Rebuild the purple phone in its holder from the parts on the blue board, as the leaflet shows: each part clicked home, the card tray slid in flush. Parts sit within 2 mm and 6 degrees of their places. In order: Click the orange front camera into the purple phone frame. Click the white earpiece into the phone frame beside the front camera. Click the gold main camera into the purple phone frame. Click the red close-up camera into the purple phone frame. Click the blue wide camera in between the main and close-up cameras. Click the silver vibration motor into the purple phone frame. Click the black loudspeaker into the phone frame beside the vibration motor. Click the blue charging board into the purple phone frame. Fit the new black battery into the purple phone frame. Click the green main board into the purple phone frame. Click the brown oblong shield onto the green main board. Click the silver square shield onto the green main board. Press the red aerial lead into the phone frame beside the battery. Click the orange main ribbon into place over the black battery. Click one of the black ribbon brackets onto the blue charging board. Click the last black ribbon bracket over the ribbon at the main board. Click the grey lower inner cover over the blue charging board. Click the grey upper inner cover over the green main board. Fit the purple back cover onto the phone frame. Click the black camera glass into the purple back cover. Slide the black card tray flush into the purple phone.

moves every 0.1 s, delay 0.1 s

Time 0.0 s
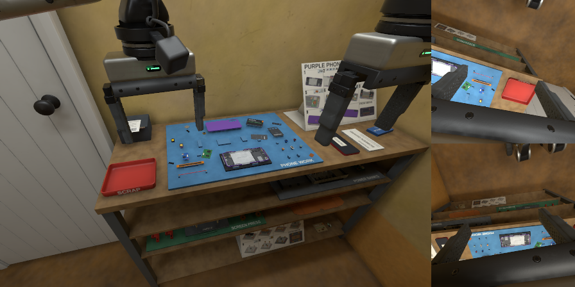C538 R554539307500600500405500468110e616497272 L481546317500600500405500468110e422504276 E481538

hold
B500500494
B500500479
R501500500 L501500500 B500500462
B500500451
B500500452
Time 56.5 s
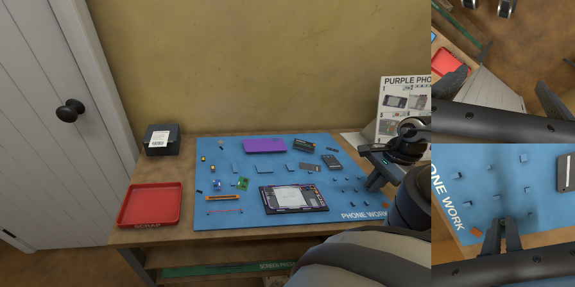C540 R619614336500600500494500600009e620525272 L434545261500600500418500443110e386508211 E465539

R495490499
R487489499
R476490498e500498496
R465491497e500498497
R456493497e499497504
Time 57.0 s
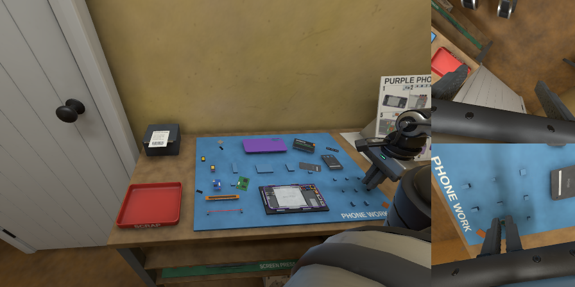C540 R611608335500600500494500600009e620523270 L434545261500600500418500443110e386508211 E465539

R451495496e499498508
R449496496e499501511
R448497497e498503516
R448498497e496505523
R448499497e496507525
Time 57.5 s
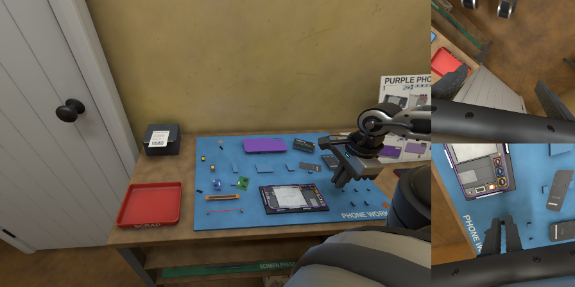C540 R583605333500600500494500600009e619523278 L434545261500600500418500443110e386508211 E465540

R449501496
R449502496
R449502496
R450503496
R457505497
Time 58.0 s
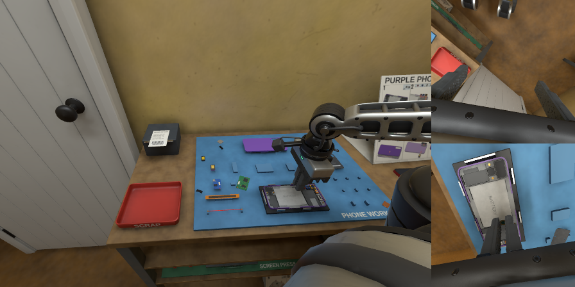C540 R552606331500600500494500600009e612529298 L434545261500600500418500443110e386508211 E465539

R467506498
R479506499
R489506499
R496504499
hold
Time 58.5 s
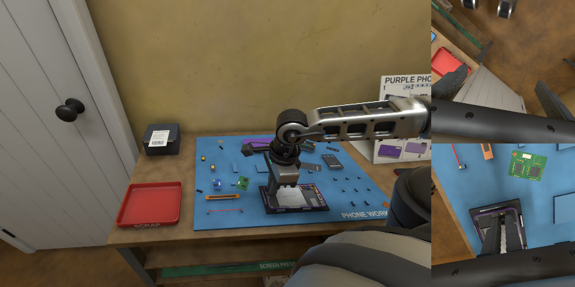C540 R542609330500600500494500600009e606532307 L434545261500600500418500443110e386508211 E465539

R500500500
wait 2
R501502500
R502504501
R501504501
R500503500
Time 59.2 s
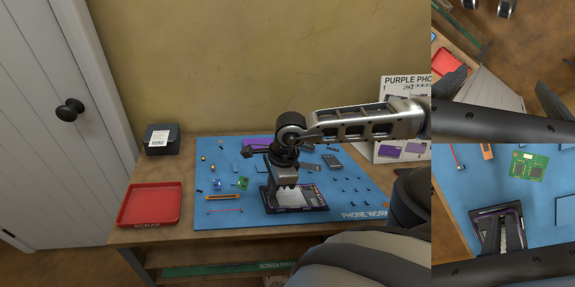C540 R542611330500600500494500600009e606533307 L434545261500600500418500443110e386508211 E465539

hold
R500502500
hold
R500500500500500500506
hold
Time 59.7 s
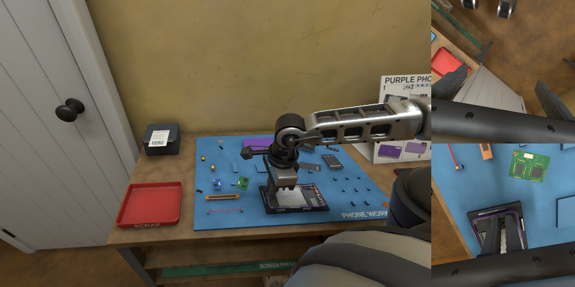C540 R542611330500600500494500600011e606533307 L434545261500600500418500443110e386508211 E465539

R500500500
hold
R500500500
R500497500
R500495500
hold
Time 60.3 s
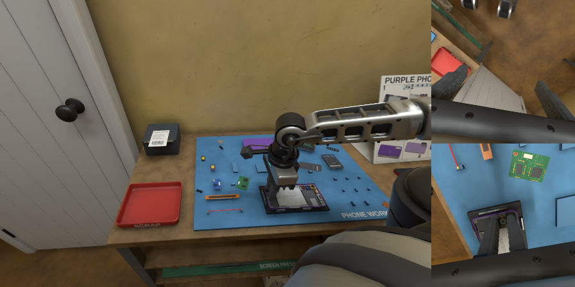C540 R542610330500600500494500600015e606532307 L434545261500600500418500443110e386508211 E465539

R500499500
R500499500500500500493
hold
R500500500
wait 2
R500503500
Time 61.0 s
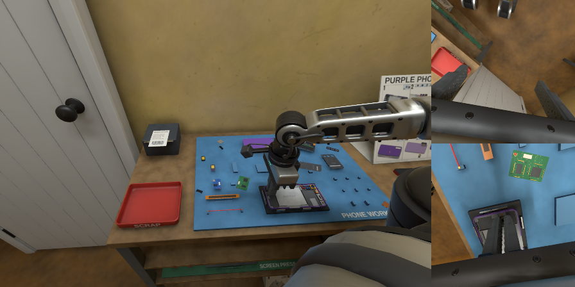C540 R542610330500600500494500600006e607532307 L434545261500600500418500443110e386508211 E465539

R500505500
R501506500
R501506500
R501506499
hold
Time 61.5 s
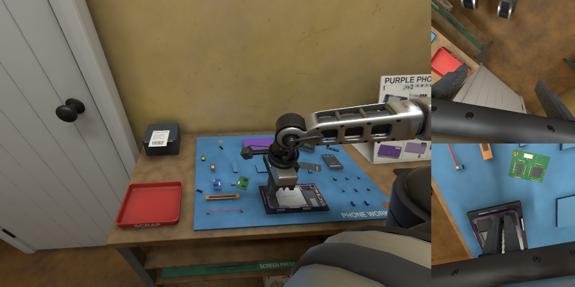C540 R542612330500600501494499600006e606533308 L434545261500600500418500443110e386508211 E465539

hold
R501499500
R500493500
R494489505
R486489510
R477492517
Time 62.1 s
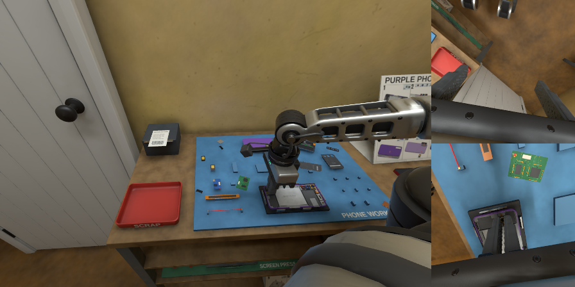C540 R540608332500600500494500600006e605533309 L434545261500600500418500443110e386508211 E465539

R470494524500499500527
R465495528500498500500e470508530
R462496529e465507530
R461498530500499500500e462507528
R461500530500498500500e461506525
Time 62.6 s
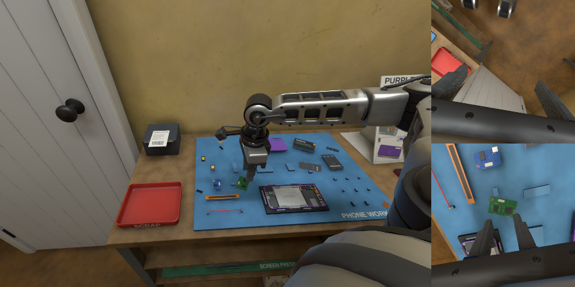C540 R520606347500600499492501600033e587538325 L434545261500600500418500443110e386508211 E465540

R462500530
R462501529501499500500
R461503530501498500500
R463504529
R469506525501499501500
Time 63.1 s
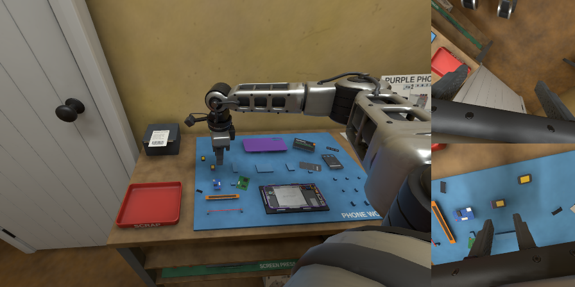C540 R499607364501600499489501599033e564541335 L434545261500600500418500443110e386508211 E465539

R476507519501499501500
R485507512
R492506507500499500500
R497504503
hold
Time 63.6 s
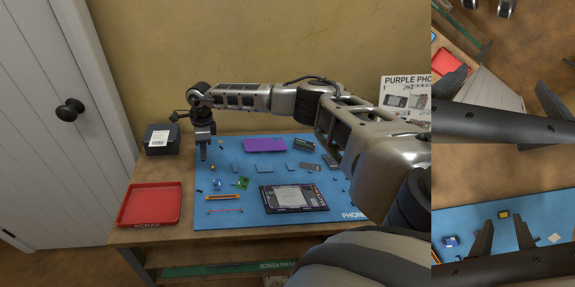C540 R491610370500600499487501599033e554543336 L434545261500600500418500443110e386508211 E465539

R501501500501500500500
hold
R500500500
R500500500
R500505500500502500500
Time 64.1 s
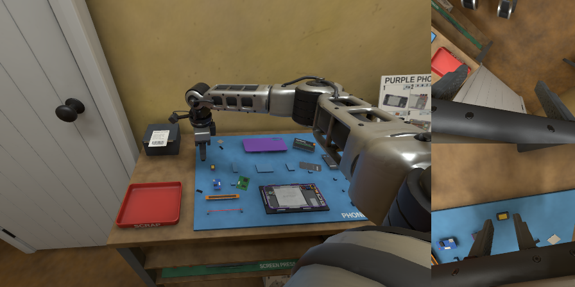C540 R491610370500600500487500599033e554543336 L434545261500600500418500443110e386508211 E465539

R501510500500503500500
R501511499
R500509500
R500507500
R500505500
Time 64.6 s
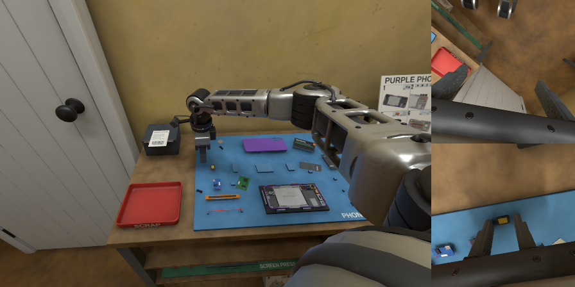C540 R491615370500600500490500599033e553546336 L434545261500600500418500443110e386508211 E465539

hold
hold
R500500500500500500487
hold
hold
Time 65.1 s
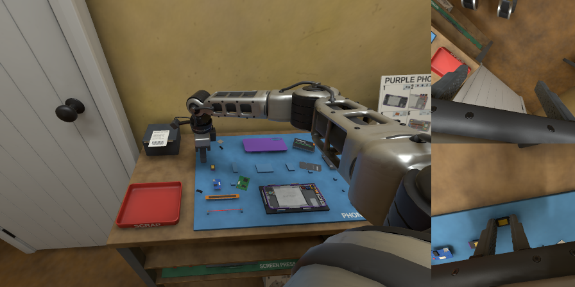C540 R491615370500600500490500599022e553546336 L434545261500600500418500443110e386508211 E465539

hold
R500500500500500500496
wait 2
R500493500
R501486499500501500500
R506484495500505500500
R513486491500510500500
R522488485500519500500
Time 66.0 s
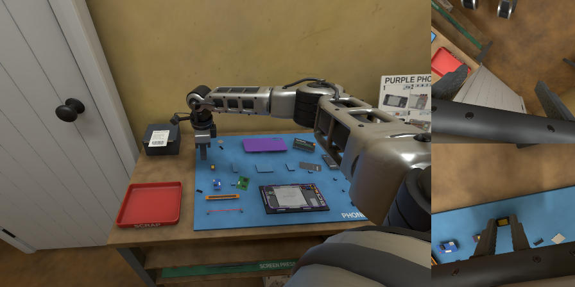C540 R493610368500600501495499600022e558543336 L434545261500600500418500443110e386508211 E465539

R530491479499527500500
R535493475499531500500
R537495473500532500500
R538497473500532500500e542490483
R538499473499532500500
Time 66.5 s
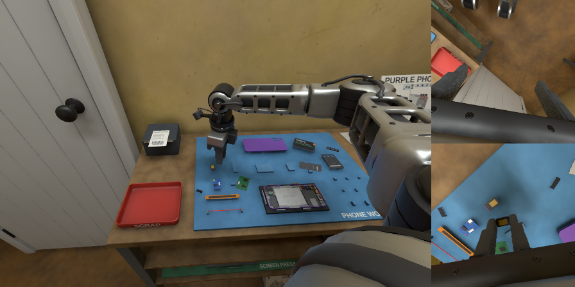C540 R513606354500600501552499585022e580540329 L434545261500600500418500443110e386508211 E465540

R538500473499531500500
R538501473499531500500
R538502473500532500500
R536504474500532500500
R531505478499532500500
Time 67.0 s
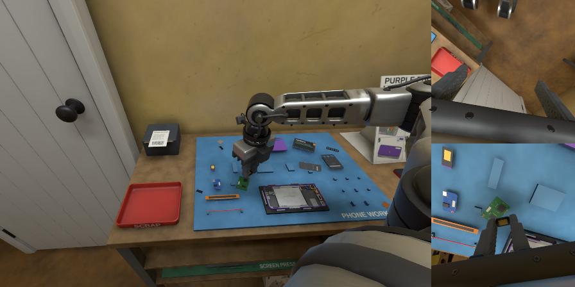C540 R534607339500600501591500541022e600535315 L434545261500600500418500443110e386508211 E465539

R524506483499530500500
R515507489500522499500
R508506494500514499500
R503503498
R501501500
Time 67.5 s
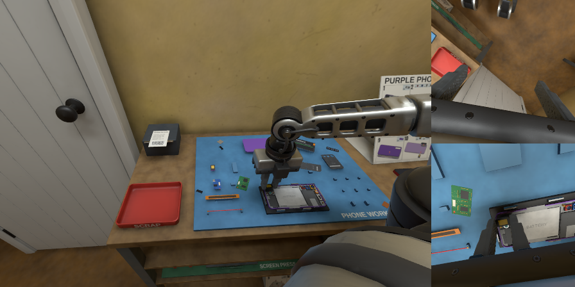C540 R542609334500600500600500506022e606533308 L434545261500600500418500443110e386508211 E465539

R500500500500500500500
R500500500
hold
R501502501
R501505501
R500505500
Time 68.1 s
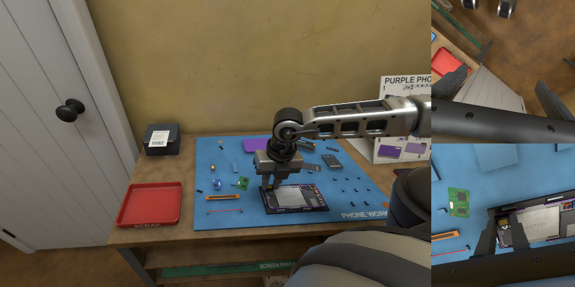C540 R542610334500600500600500506022e605533308 L434545261500600500418500443110e386508211 E465539

R500503500
R500502500
R500501500500500500510
R500500500500500500506
hold
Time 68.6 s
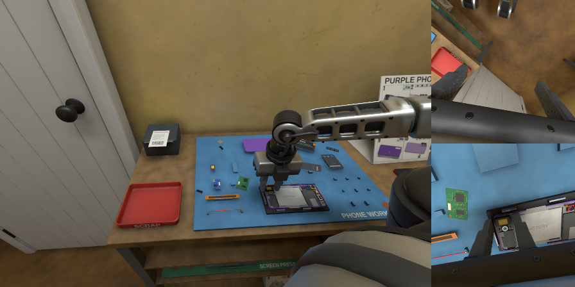C540 R542611334500600500600500506028e605533309 L434545261500600500418500443110e386508211 E465539

hold
R500499500
R500497500
R500495500
hold
R500499500
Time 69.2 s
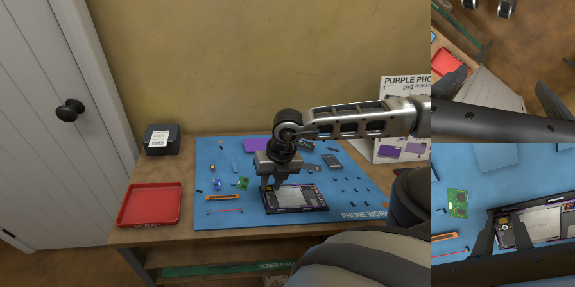C540 R542610334500600500600500506028e606533308 L434545261500600500418500443110e386508211 E465539

R500500500500500500472
hold
hold
hold
hold
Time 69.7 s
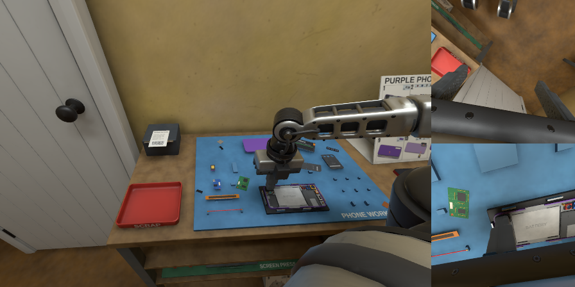C540 R542610334500600500600500506000e606533308 L434545261500600500418500443110e386508211 E465539

R500502500
R500505500
R500507500
R501506500
R501506500
hold
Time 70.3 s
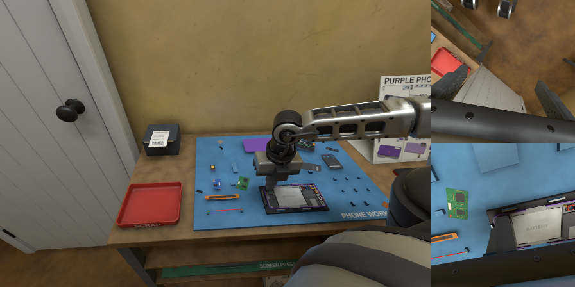C540 R542612334500600501600500506000e605533309 L434545261500600500418500443110e386508211 E465539

hold
R501499499
R500494499
R494489501
R486488502
R475490504
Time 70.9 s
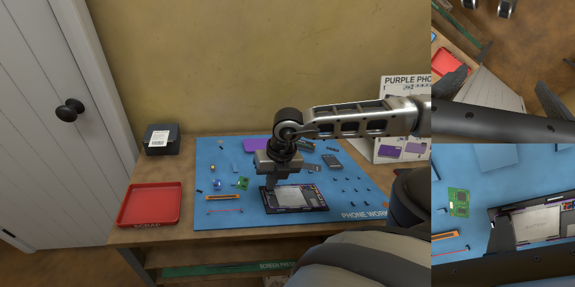C540 R540608334500600500600500506000e604533310 L434545261500600500418500443110e386508211 E465539

R466493506500500500533
R459496506
R456498506e465509530
R455501506
R457503506
